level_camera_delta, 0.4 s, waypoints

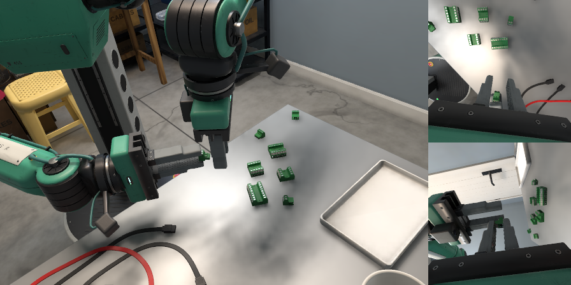R -74 358 392, 99 0 17, 0 100 1, 14. L -31 355 390, 0 100 1, -9 0 -100, 25. Camera 473, -8 64 76, 99 12 0

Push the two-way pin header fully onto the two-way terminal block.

R490500500500500500486 L567540489500500500500
